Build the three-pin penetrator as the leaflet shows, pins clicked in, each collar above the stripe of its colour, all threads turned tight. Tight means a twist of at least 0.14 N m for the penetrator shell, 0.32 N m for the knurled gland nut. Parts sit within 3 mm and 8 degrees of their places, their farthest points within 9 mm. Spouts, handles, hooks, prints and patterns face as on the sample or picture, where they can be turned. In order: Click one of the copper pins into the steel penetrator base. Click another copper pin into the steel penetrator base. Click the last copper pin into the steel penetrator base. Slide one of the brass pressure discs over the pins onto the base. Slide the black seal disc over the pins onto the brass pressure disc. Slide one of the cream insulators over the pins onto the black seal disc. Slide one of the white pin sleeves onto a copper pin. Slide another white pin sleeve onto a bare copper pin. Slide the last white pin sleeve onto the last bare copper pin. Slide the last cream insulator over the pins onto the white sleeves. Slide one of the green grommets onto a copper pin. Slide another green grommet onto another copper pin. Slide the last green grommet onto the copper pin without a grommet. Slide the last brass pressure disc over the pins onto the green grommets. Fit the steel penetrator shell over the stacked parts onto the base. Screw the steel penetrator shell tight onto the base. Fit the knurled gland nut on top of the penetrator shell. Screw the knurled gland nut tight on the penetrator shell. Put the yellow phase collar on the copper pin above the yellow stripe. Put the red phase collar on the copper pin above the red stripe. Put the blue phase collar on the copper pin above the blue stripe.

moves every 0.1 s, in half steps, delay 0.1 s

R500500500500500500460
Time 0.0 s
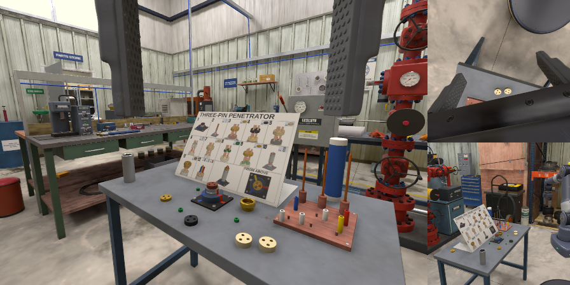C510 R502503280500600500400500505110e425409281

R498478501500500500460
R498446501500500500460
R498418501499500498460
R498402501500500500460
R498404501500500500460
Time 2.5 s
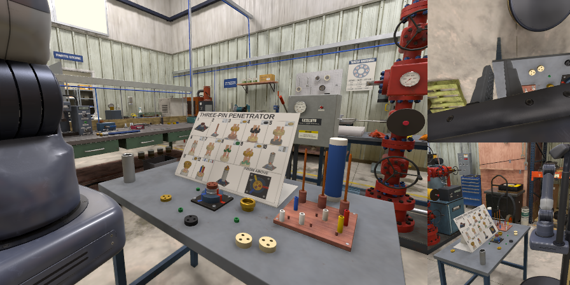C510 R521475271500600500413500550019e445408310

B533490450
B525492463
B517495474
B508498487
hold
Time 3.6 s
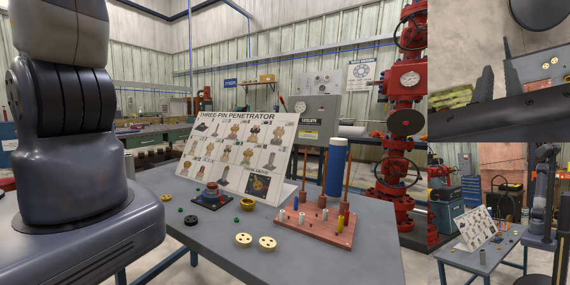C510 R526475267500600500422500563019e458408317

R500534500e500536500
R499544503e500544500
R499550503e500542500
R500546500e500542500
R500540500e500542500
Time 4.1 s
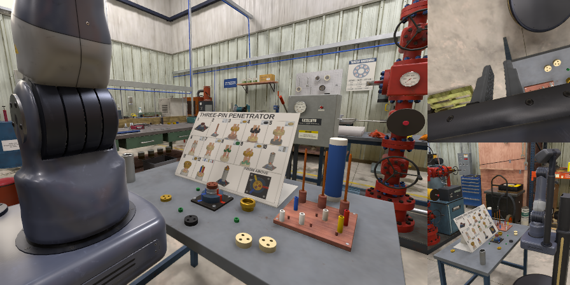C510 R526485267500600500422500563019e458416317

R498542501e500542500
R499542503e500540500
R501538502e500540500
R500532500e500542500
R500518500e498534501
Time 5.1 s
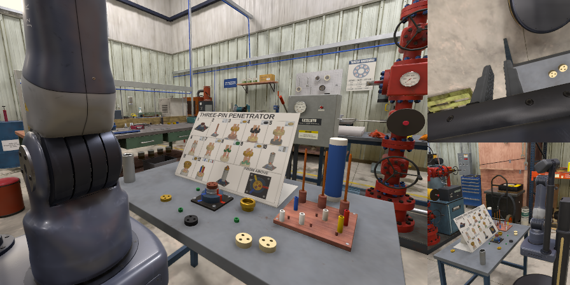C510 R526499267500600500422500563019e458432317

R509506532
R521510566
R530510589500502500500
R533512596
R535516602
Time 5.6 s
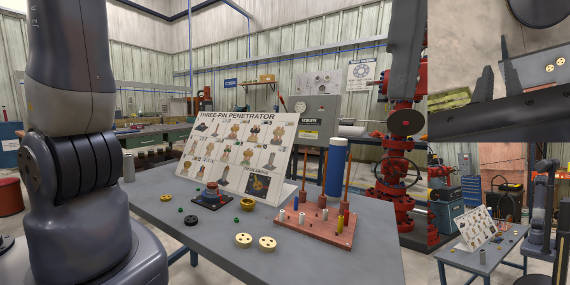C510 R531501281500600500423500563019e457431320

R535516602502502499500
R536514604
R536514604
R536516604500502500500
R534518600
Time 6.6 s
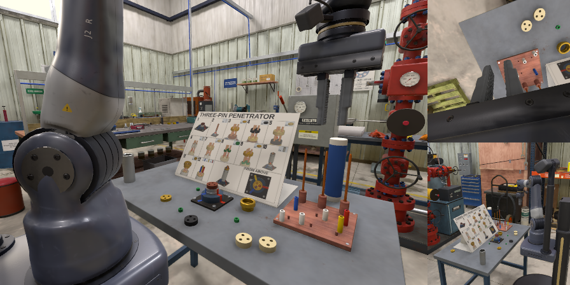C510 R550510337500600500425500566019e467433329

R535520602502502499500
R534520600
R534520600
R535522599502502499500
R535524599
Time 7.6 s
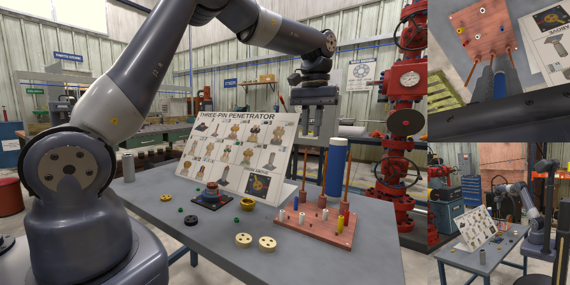C510 R568523390499600499427500568019e493449352

R514532545502502499500
R507518521
R501506506502500499500
hold
hold
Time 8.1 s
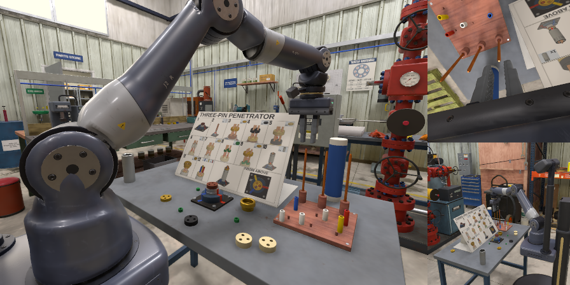C510 R571530401500600500427500568019e499456359

hold
hold
R498496497
hold
R498496497
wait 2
R499500498
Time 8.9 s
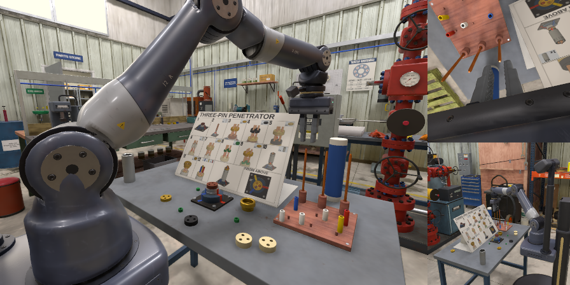C510 R571529400500600500427500568019e499455359

R500512500
R500536504
R498550505
R497550504
R497540499
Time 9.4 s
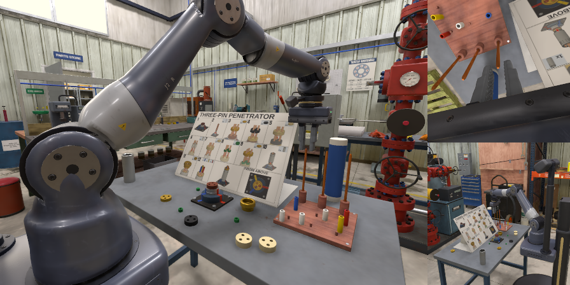C510 R571537401500600500427500568019e500457360

R499528498
R499512498
hold
hold
R499498498500500500481
hold
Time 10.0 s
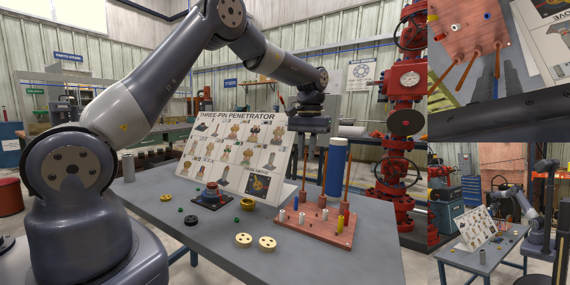C510 R571542401500600500427500568019e501458361

hold
hold
hold
hold
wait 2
R499480498
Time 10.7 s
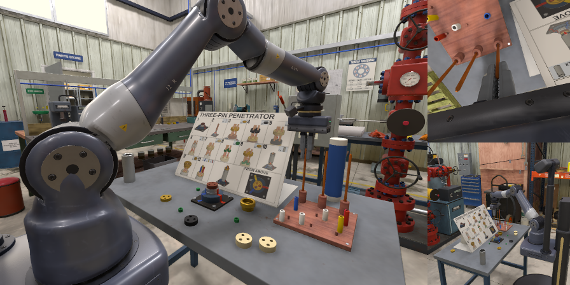C510 R571542401500600500427500568005e501458361

R499458498
R499438498
R496428500
R478428501
R457432501
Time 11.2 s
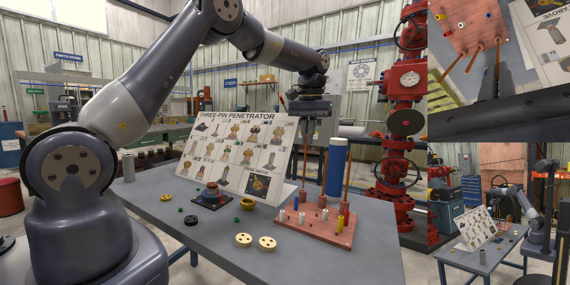C510 R571531401500600500427500568005e499456359

R431446504
R408462508
R399478509
R397490508
R397500510
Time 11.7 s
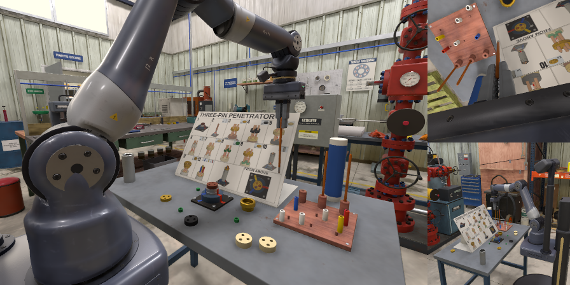C510 R549518403500600500427500568005e483444355

R397504510
R396508511
R397512510
R400516510
R400518510
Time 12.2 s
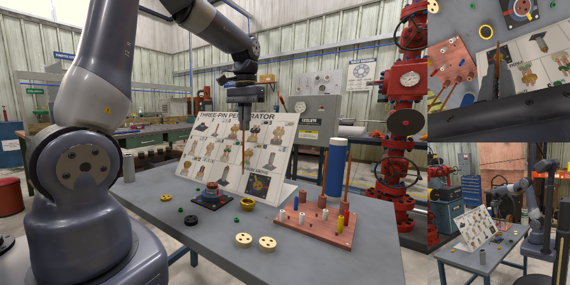C510 R523520406500600500427500568005e466435349

R402522509
R413524508
R432524506
R455522505
R478514501
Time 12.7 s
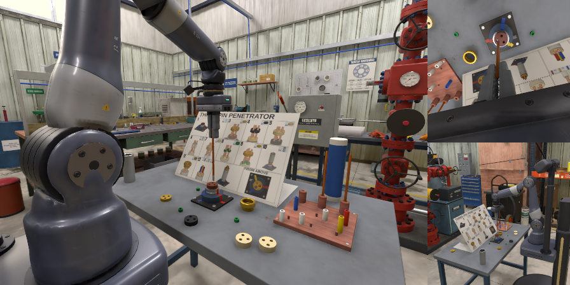C510 R498527409500600500427500568005e456432345

hold
hold
R500498500
hold
R498500501
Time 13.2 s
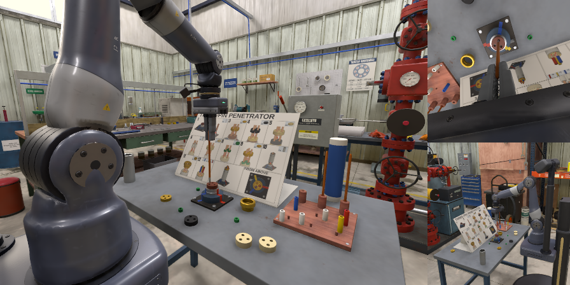C510 R496528409500600500427500568005e455432345

R498504501
R497510499
R499512498
R501514497
R501514497
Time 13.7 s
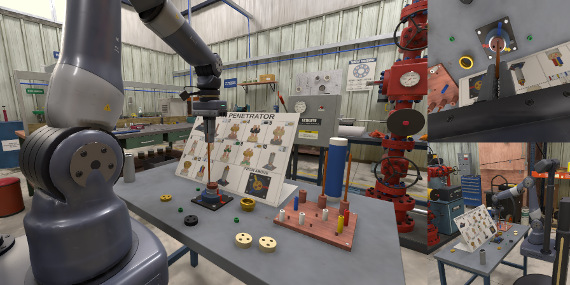C510 R496531409500600500427500568005e456433346

R500508500
hold
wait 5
R502500499
hold
hold
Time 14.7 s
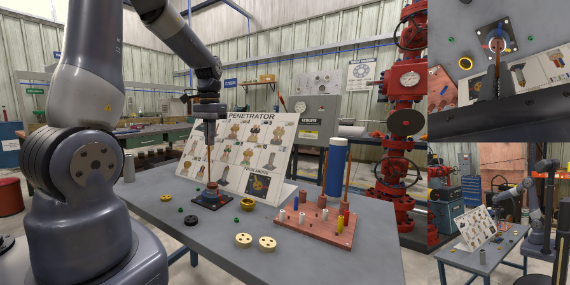C510 R496532409500600500427500568005e456433347

hold
R499512498
R499524498
R499526498
R500528500
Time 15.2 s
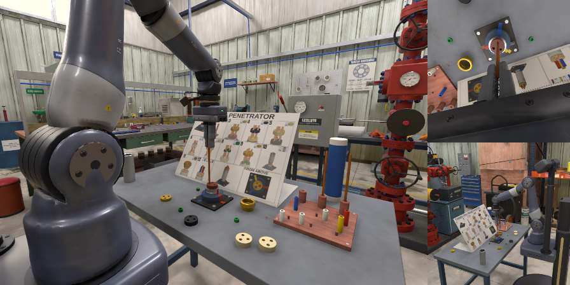C510 R496535409500600500427500568005e457433347

R500526500
R499528498
R499530498
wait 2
R499518498
R499508498
R499502498
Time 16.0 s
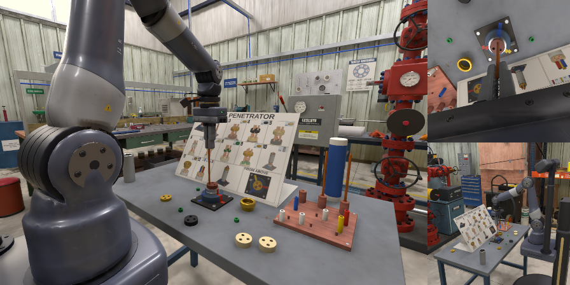C510 R496535409500600500427500568005e457433348

R499498498
R499496498
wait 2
R500496500500500500510
R500496500500500500507
hold
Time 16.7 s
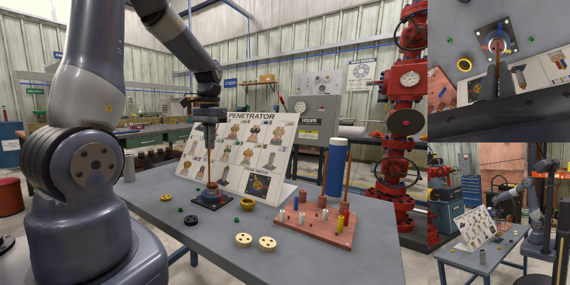C510 R496535409500600500427500568008e457433348

R501500497
R501494497
R501482497
R499466498
R499454498
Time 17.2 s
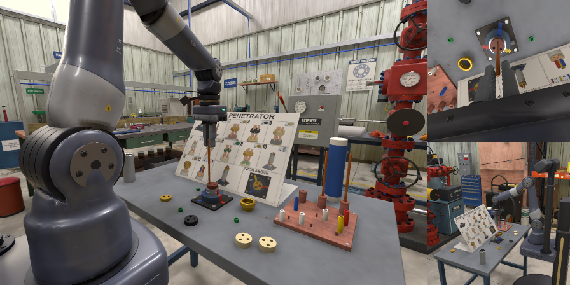C510 R496533409500600500427500568012e456433347

R510444497
R528438493
R555442487500500500506
R580454483
R595472481
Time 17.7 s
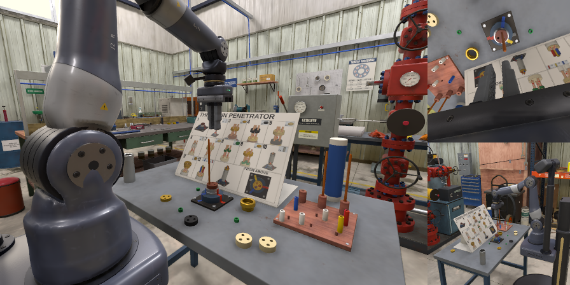C510 R502518408500600500427500568017e455432343

R601488480
R605496478
R605502478
R605506478
R603512479
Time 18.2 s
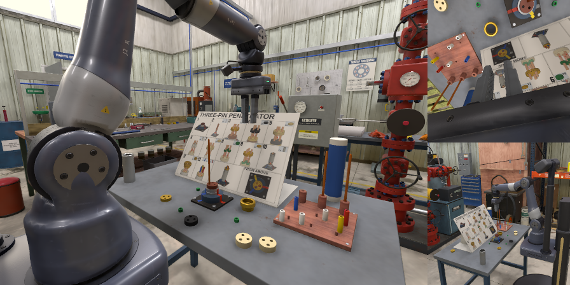C510 R530514403500600500427500568018e468436348

R601516480
R601518480
R601520480
R598524479
R598530479
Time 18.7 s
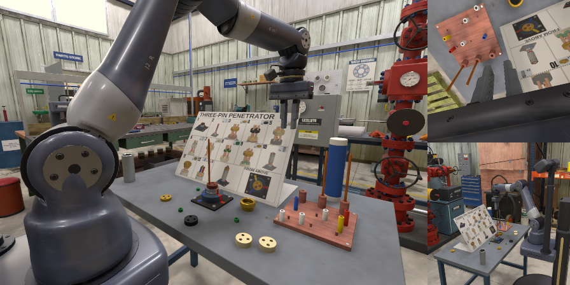C510 R558519397500600500427500568018e487445354

R592534480
R580536483
R555536487
R530526492
R512512498
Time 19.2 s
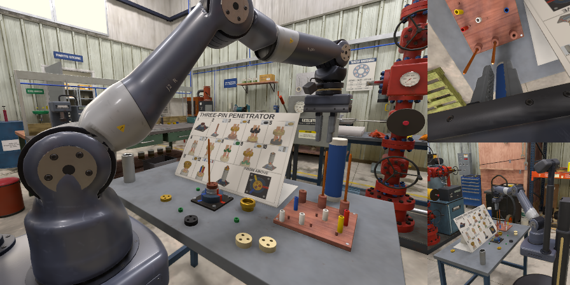C510 R580528393500600500427500568018e504459356

hold
R497498499
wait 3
R497498499
hold
R497498499
hold
hold
R501522497
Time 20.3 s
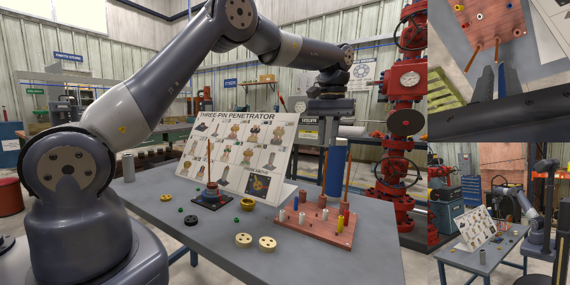C510 R582530393500600500427500568018e506460357

R503546496
R501552497
R499540498
R499526498
R499516498
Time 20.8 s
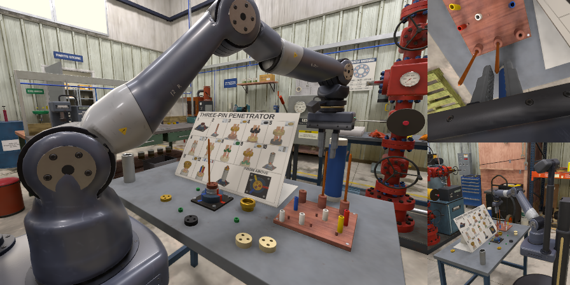C510 R582539392500600500427500568018e507462357

hold
hold
R499498498500500500482
hold
hold
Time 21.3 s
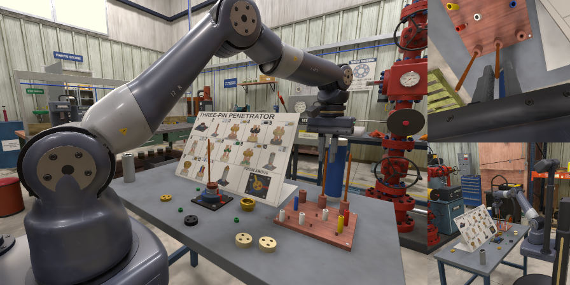C510 R582542392500600500427500568012e508463357

hold
hold
hold
R497480499
R497458499
R497438499
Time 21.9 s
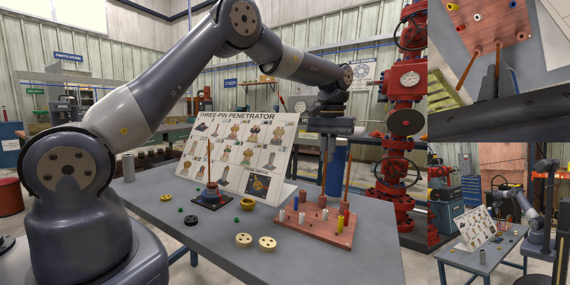C510 R582541392500600500427500568005e507463357

R496430500
R479426503500504500500
R458430507500508500500
R433444515500514500500
R412462520501518502500
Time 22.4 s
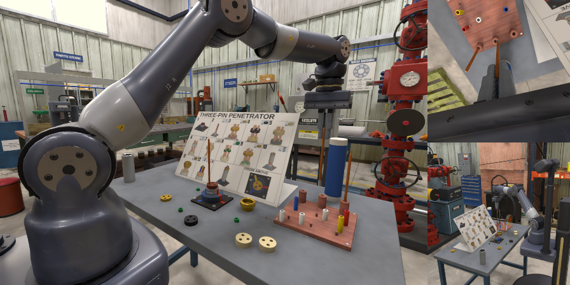C510 R578523393500600500429500570005e502456356

R402476521501520502500
R400486522500520500500
R398494523500522500500
R398500523501522502500
R400504522499520503500
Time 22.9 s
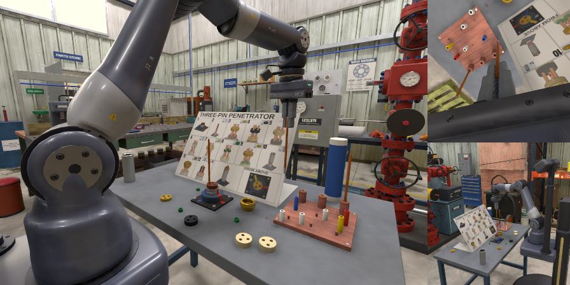C510 R552518399500600500444500583005e483443353

R400506522498520501500
R400510522500520500500
R400514522501520502500
R403516523501522502500
R403518523501522502500
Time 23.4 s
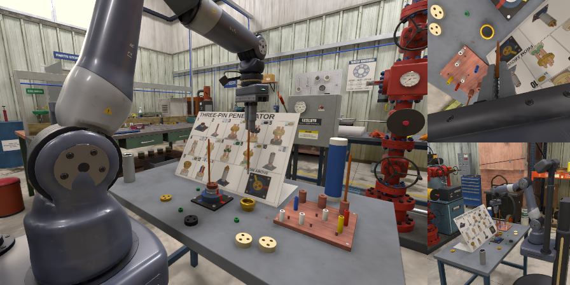C510 R525520406500600500460500592005e467436350

R408522520501520502500
R416524518500518500500
R434524517502514499500
R456522511502508499500
R479512503501504502500
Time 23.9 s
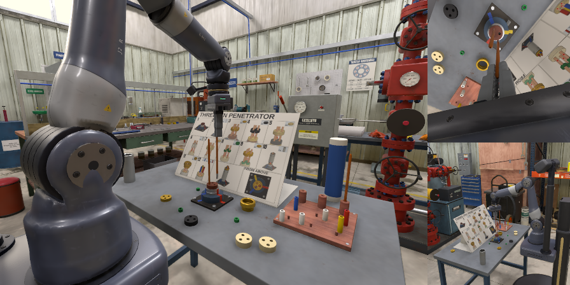C510 R502527411500600500477500597005e458433347

hold
hold
hold
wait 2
R502500499
hold
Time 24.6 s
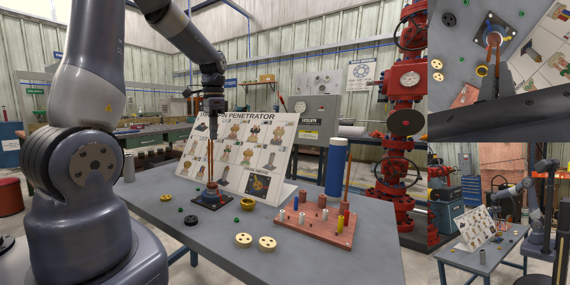C510 R499528412500600500479500598005e457433347

R502500499
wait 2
R501500497
R501504497
R502510499
R502512499
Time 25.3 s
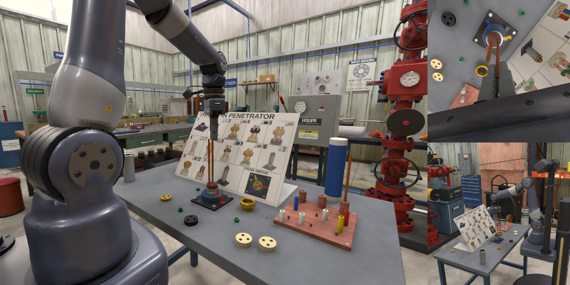C510 R499529412500600500479500598005e458433348

R501514497
R499514498
hold
hold
hold
R500514500
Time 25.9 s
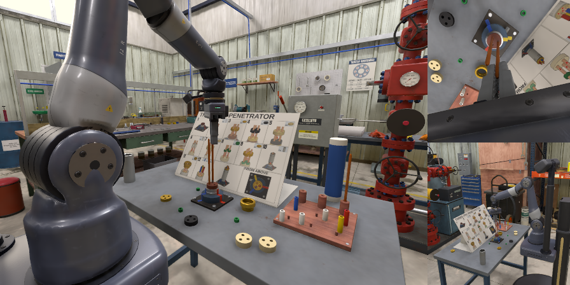C510 R499532412500600500479500598005e458434349

R498528501
R498530501
R500528500
R500524500
R500528500
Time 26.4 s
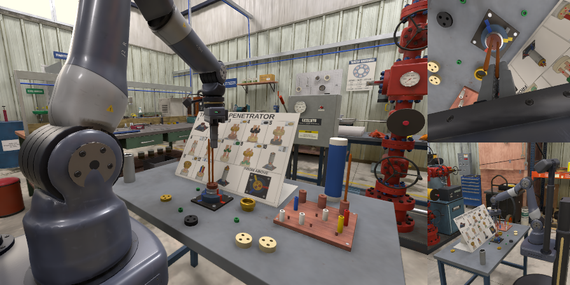C510 R499535412500600500479500598005e459434351

hold
hold
R499518498
R499508498
R499500498
R500496500
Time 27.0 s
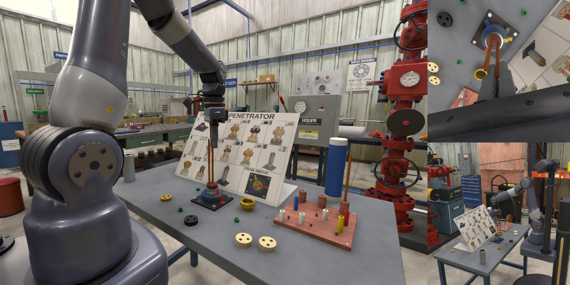C510 R499535412500600500479500598005e459434350

hold
hold
R499496498500500500510
R499496498500500500507
hold
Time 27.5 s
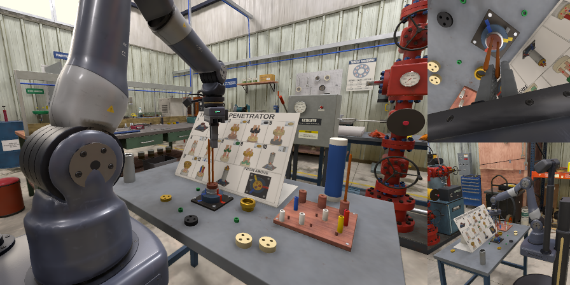C510 R499535412500600500479500598009e459434350

hold
R500492500
R500480500
R499466498
R501454497
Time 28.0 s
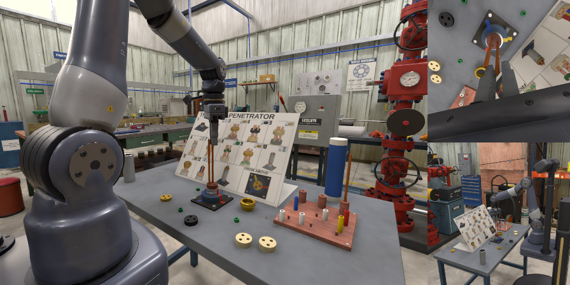C510 R499532412500600500479500598012e459434350

R510444494500502500500
R528436489500506500500
R552440482500510500506
R575454474500514500500
R591470469500518500500
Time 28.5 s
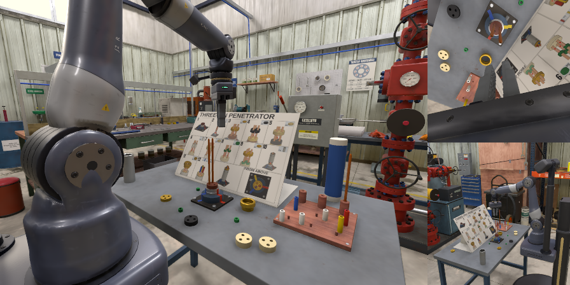C510 R505518410500600500483500599013e457433345

R597482468500518500500
R600492466500518500500
R600500466500518500500
R599504467499518498500
R599506467499518498500
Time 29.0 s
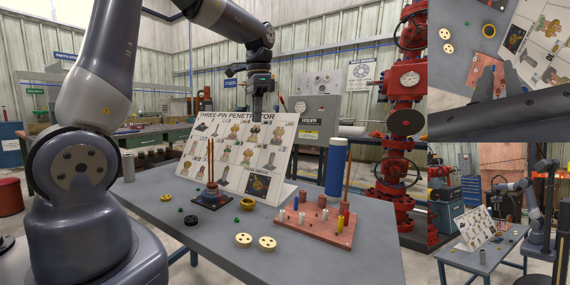C510 R534514401499600500502500600018e469436348

R600510466499520498500
R599514467499520498500
R599516467502518499500
R599520467502518499500
R596522467499518498500
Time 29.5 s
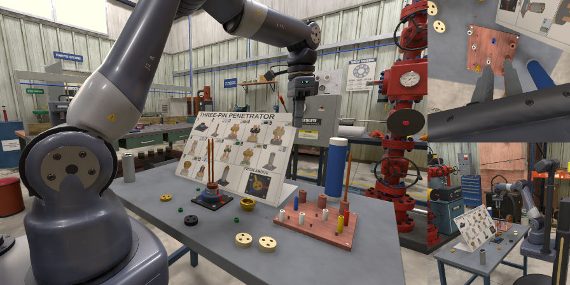C510 R562517392499600501520500598018e487444352

R595524469499518498500
R592528469500518500500
R591534469500518500500
R578536475501514497500
R552534482501510497500
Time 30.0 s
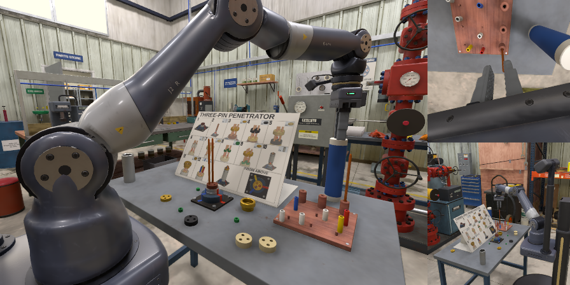C510 R588526384499600500536500593018e507460353

R528526489
R511512496
hold
hold
hold
hold
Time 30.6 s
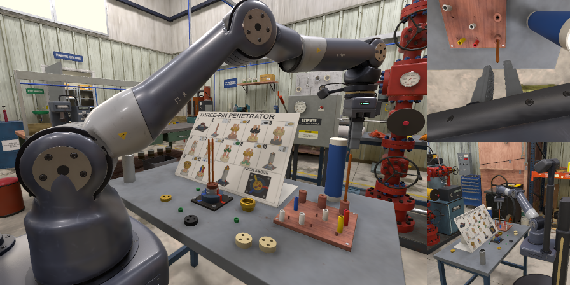C510 R593530382500600500539500592018e514468353

R497498499
R496498500
hold
R497496499
hold
hold
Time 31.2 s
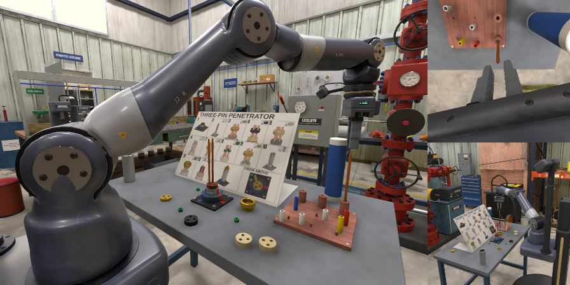C510 R593530382500600500539500592018e513467353

R501524497
R503548496
R503552496
R501540497
R499528498
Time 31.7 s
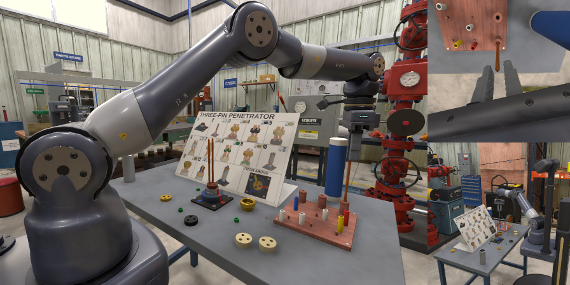C510 R594538382500600500539500592018e514469353

R497516499
R497506499
hold
hold
R499498498500502500482
hold
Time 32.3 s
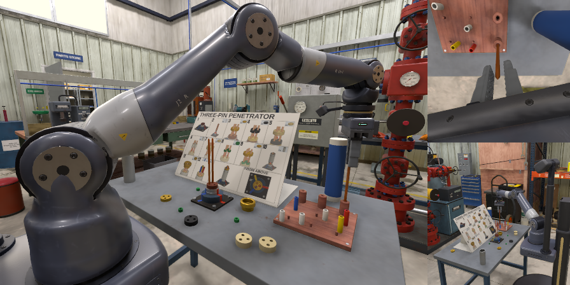C510 R594542382500600500539500592018e515469353

R497498499500500500500
R498498501
hold
hold
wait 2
R499480498
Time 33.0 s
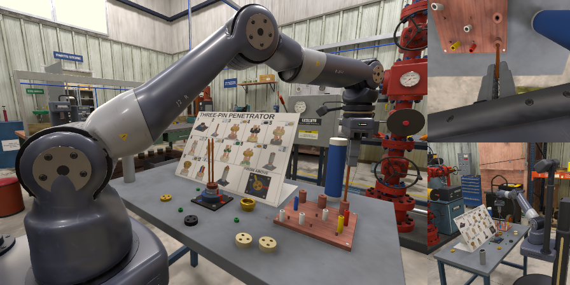C510 R594542382500600500539500592005e515470353

R497458499
R497438499
R495428498
R479426503
R458432510
